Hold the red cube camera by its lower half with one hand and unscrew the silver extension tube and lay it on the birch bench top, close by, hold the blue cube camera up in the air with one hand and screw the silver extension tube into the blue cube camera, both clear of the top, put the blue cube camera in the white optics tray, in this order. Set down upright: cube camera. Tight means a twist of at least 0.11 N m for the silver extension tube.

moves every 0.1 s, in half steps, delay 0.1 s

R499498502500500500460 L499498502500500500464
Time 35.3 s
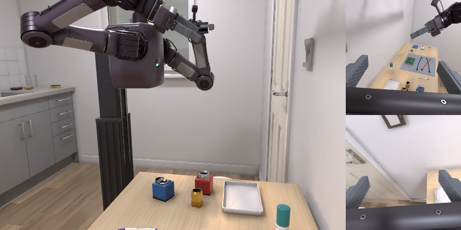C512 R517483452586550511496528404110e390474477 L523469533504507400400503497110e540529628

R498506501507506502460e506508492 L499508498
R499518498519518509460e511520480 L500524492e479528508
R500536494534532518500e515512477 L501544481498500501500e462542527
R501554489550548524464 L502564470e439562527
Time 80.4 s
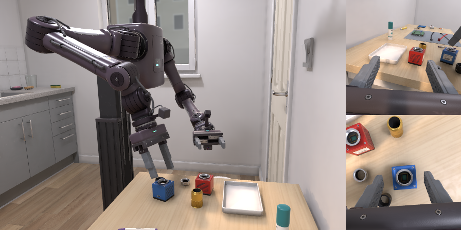C512 R489578430532592478443500418064e401479462 L530576479503500400400500497074e511553621

R499508502
R498520501
R500534500499498498500
R498542501
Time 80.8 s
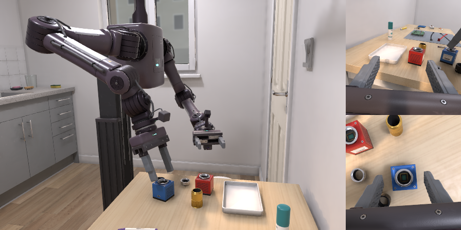C512 R489581430533592478443500418064e402479461 L530576480503500400400500497074e511553621

R497536503
R499524502
R499510502498500501500
hold
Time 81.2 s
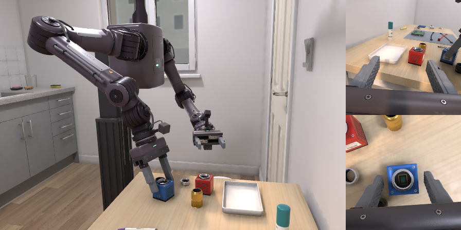C512 R489588430533592478444500417064e406480458 L530576479503500400400500497074e511553621

R499498502
R499498502500500500460
R499498502500500500460
R499498502500500500460
hold
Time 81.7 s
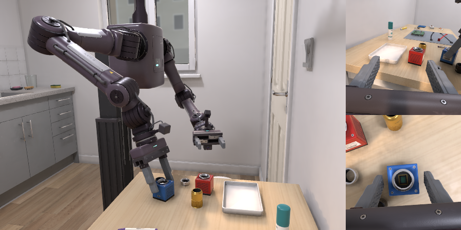C512 R489589430533592477444500417057e406480458 L530576479503500400400500497074e511553621

R499498502500500500460
R499498502500500500460
R499498502500500500490
R499498502500500500490
R499498502500500500490
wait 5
R499482502
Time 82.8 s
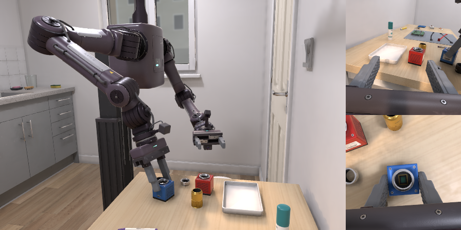C512 R489589430533592477444500417045e406480458 L530576479503500400400500497074e511553621

R499462502500496500500e485498512
R504432507499488498500e471496524
R512414515499480498500e475492523
R533426539500474500500e499494502
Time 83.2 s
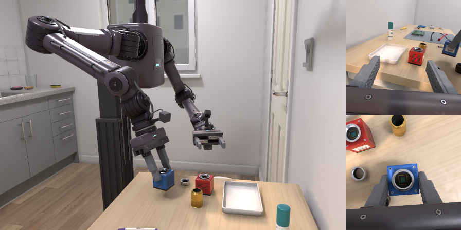C512 R490578430535592480449500414045e402479461 L530575479503500400400500497074e511553621

R556452561500470500500e520504482
R573476575500472500500e542512464
R576494579500476500500e554516456
R576498581500476500500
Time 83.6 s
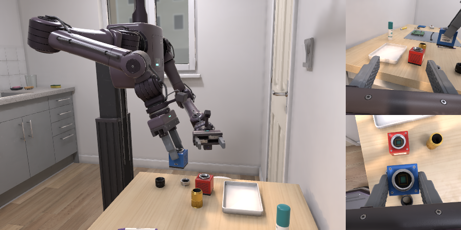C512 R502570444538592487468500405045e405479459 L530576480503500400400500497074e511553621

R572498582500476500500
R572498582499478498500
R572498582499478498500
R562500583500478500500
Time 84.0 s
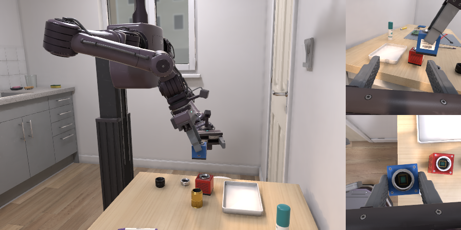C512 R519570461540592494485500401045e420482449 L530576479503500400400500497074e511553621

R550500584500480500500
R533500582500484500500
R517498576499486498500
R505498563501490498500
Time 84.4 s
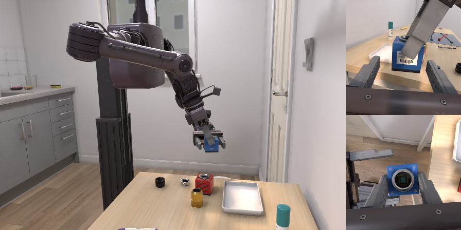C512 R529571478540592499499500400045e438486443 L530576479503500400400500497074e511553621

R500498544502494499500
R498498523
R498498509
hold
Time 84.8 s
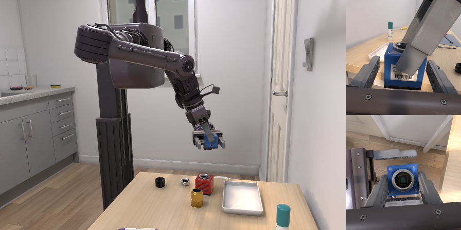C512 R530571486540592502503500400045e444488442 L530576480503500400400500497074e511553621

hold
L499496502498500501460
L497496503498500501460
L497496503500500500460
hold
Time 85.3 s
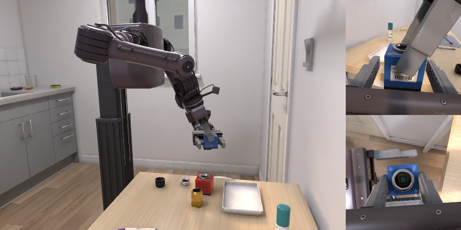C512 R530571486540592502503500400045e444488442 L530575479503500400400500497074e511553621

hold
L499498502500500500460
L499498502498500501460
L499498502498500501490
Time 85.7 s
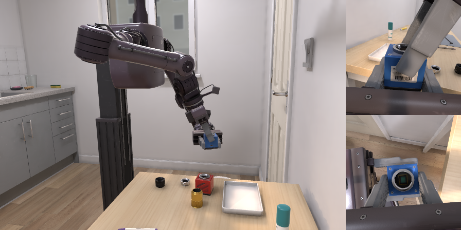C512 R530571486540592502503500400045e444488442 L530575480503500400400500497045e511553621

L499498502500500500490
L499498502500500500490
hold
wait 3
R499498502500500500513
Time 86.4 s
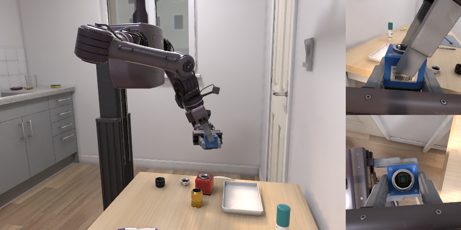C512 R530571486540592502503500400045e444488442 L530575479503500400400500497045e511553621

hold
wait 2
R499498502
hold
R499492502
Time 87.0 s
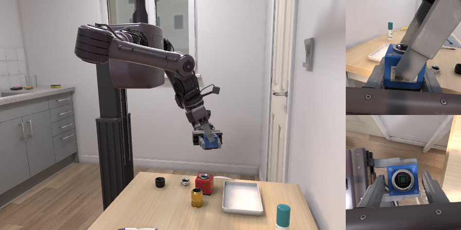C512 R530571486540592502503500400058e444488442 L530575480503500400400500497045e511553621

R499478502
R495458495498500501500
R488438485496500501500
R473446464495500505500
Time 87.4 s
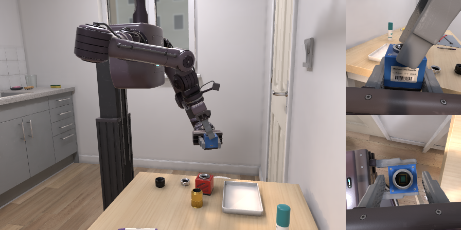C512 R530566485540592501503500400058e443487442 L530575479503500400400500497045e511553621

R458476437492500510500
R449500419491500513500
R445508413489500513500e440498516 Le501498498
R446514415489498513500
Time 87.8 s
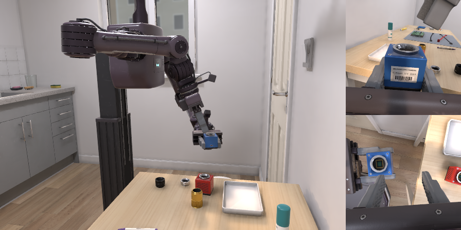C512 R521560473534594497503495400058e432484445 L530575480503500400400500497045e511553621

R447522419492498515500
R451538428495500520492
R459560441501500525500
R470576460505498526500
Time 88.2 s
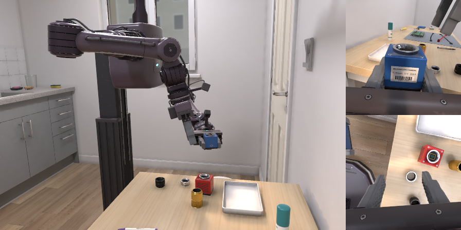C512 R510565455522597492505490401058e424484447 L530575480503500400400500497045e511553621

R482584480509498526500
R490574494508500523500
R496550501506500515500
R496526501502500508500
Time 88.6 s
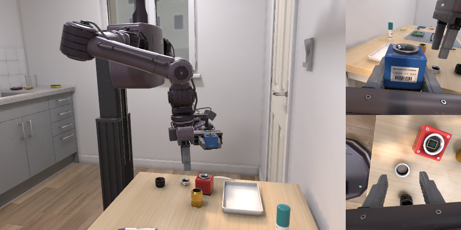C512 R506583449503600498508498400050e435486444 L530575479503500400400500497045e511553621

hold
R497498503
hold
hold
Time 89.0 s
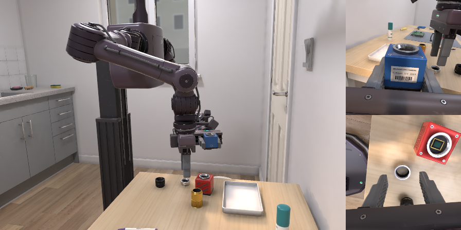C512 R505586449500600499508499400050e438487443 L530575480503500400400500497045e511553621

R501506502500500500496
R499516502
R497526503
R495530505
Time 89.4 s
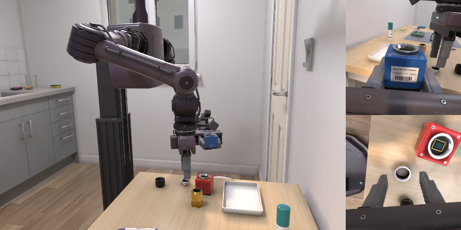C512 R505588449500600499508499400049e439487443 L530575480503500400400500497045e511553621

R497526503
R499516502502500499500
R499506502
R499500502
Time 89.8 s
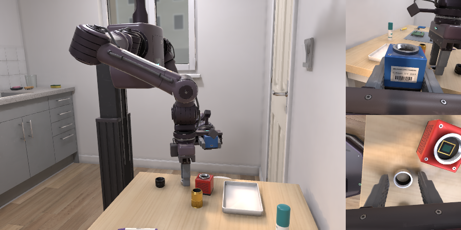C512 R505594449500600500508500400046e441488443 L530575479503500400400500497045e511553621

hold
R499498502499500498460
R499498502499500498460
R499498502500500500460
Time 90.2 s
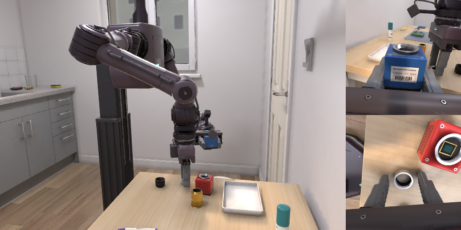C512 R505594449500600500508500400045e441488443 L530575479503500400400500497045e511553621

R499498502500500500461
hold
hold
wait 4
R499480502
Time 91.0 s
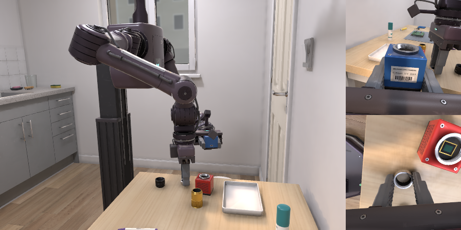C512 R505594449500600501508500400029e441488443 L530575479503500400400500497045e511553621

R499458502498498501500
R499428502493486498500
R499406502486468495500
R499400504478446494500
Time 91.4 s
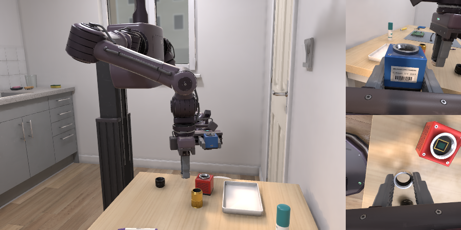C512 R505586449501600498512498401029e437486443 L530575479503500400400500497045e511553621

R503406512473426493500
R513420525478416496500
R523438537484418500500
R519466530490446501500
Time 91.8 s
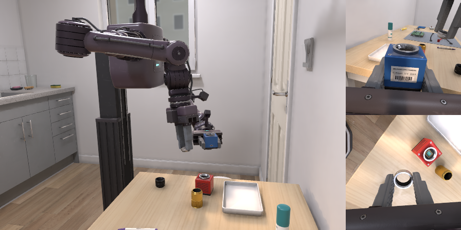C512 R507566451511598485558481421029e430483445 L530575480503500400400500497045e511553621

R511488518496476501500
R506496513501488502500
R503496512501490502500
R503496512501492502500
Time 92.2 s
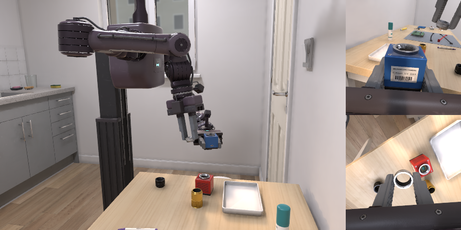C512 R510561456514598484578479441029e432484445 L530575479503500400400500497045e511553621

R503498512501490502500
R505498511501490502500
R505496511500492500500
R503496512500492500500
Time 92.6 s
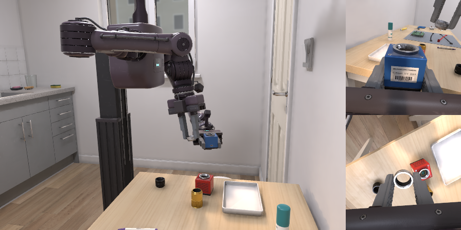C512 R511561458514598485582480447029e434484444 L530575480503500400400500497045e511553621

R503496512501490502500
R503496512501490502500
R505496511498490501500
R505498511498492501500
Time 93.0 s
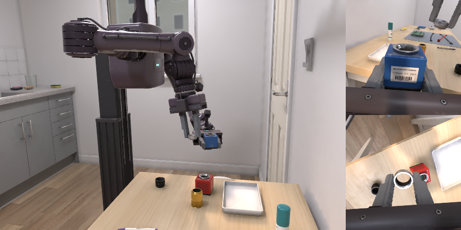C512 R512561460514598487586481452029e435484444 L530575480503500400400500497045e511553621

R505498511501492502500
R503498512501490502500
R504498514501490502500
R504498514501490502500
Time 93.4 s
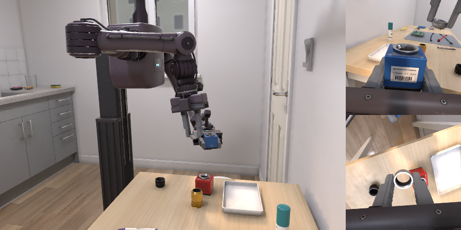C512 R514561462514598487589482459029e437485443 L530575479503500400400500497045e511553621

R505496511501492502500
R513496523501480504500e528502495
R534498557503448512500e575464494 Le501498496
R552500583505424517500e615436497
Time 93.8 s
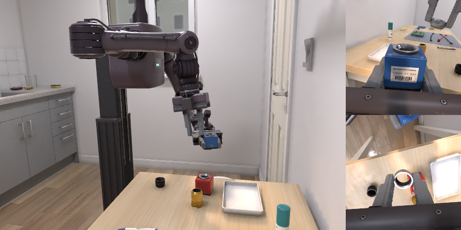C512 R516560465513599490593484468029e441485443 L530575479503500400400500497045e511553621

R565496600504402524500e656418509
R564496598503396526500e665412521
R545502566501426518500
R518510535502466508500
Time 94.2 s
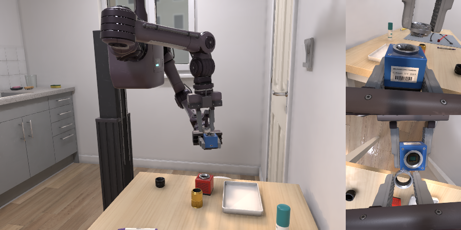C512 R527561482503600499598497521029e467474444 L530575479503500400400500497045e511553621

R499506513
hold
hold
hold
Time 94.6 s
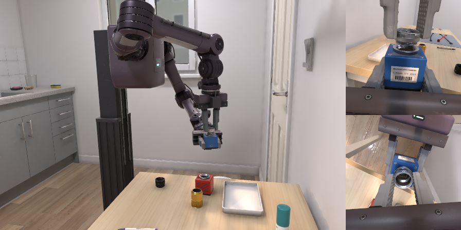C512 R529563486500600500593500536029e473472445 L529575479503500400400500497045e511553621

hold
hold
R499498502
hold
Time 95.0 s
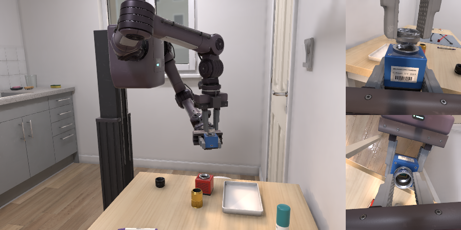C512 R530563486500600500593500536029e473472446 L530575480503500400400500497045e511553621

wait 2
R499504502
R498510501
R498510501
R499506502500506500500
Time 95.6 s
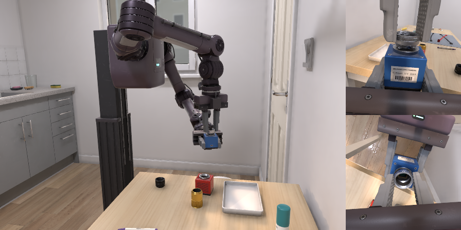C512 R530564486500600500593500536029e473473446 L530575480503500400400500497045e511553621

R499502502499544498500
R499500502498584499500
R499500502498602501500e504506499
R499500502500606500500
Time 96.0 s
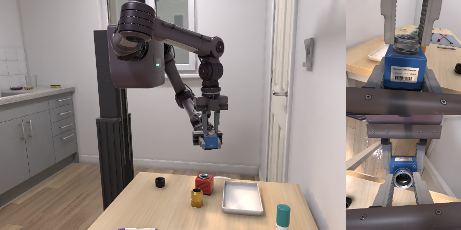C512 R530565486500600499600500494029e474474445 L530575480503500400400500497045e511553621

R499500502499608498500e500504500
R499500502499608498500
R499500502499608498500e505490505
R499500502499608498500
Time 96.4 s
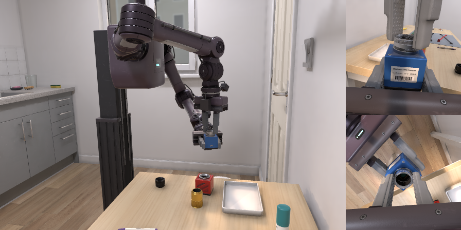C512 R529565486499600500572500431029e473475445 L530575480503500400400500497045e511553621

R499500502498606499500
R499502502498606501500e504506499
R499502502500608500500
R499500502498608499500
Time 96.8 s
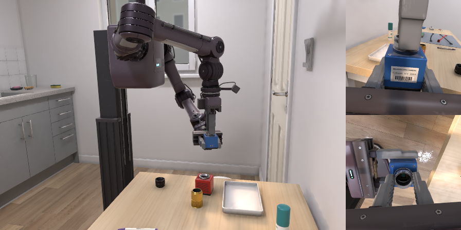C512 R530565486499600500501500400029e473475445 L530575480503499400400500497045e511553621

R499500502498606499500e505490503
R499502502500608500500
R499500502500608500500e505496503
R499500502498606501500
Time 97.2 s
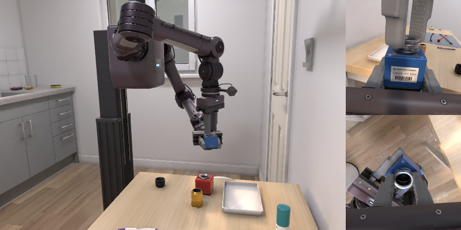C512 R530565486500600500428500431029e473474445 L530575480503500400400500497045e511553621

R499500502498606501500
R499502502500608500500
R499502502499608498500e502496501
R499502502498608501500e507488502
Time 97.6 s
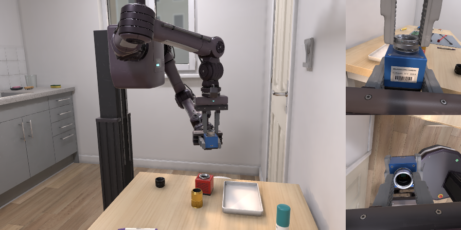C512 R530565486500600500400500504029e473476445 L530575480503500400400499497045e511553621

R499500502498608501500
R499500502500606500500e505502503
R499502502499606498500
R499502502499608498500
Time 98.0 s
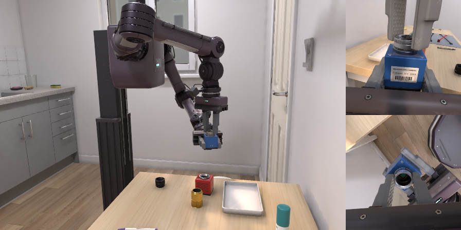C512 R530565486499600500434500575029e473474445 L530575480503500400400500497045e511553621

R499502502500608500500e502500499
R499502502500606500500e505488503
R499500502499606498500
R499500502499600498500
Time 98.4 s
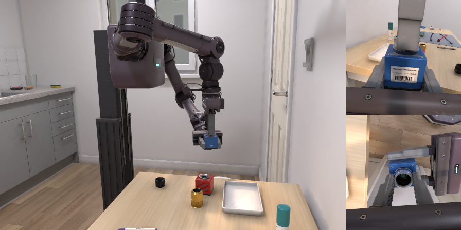C512 R530565486500600500508500600029e473474445 L530576480503500400400500497045e511553621

R499502502500564500500
hold
hold
hold
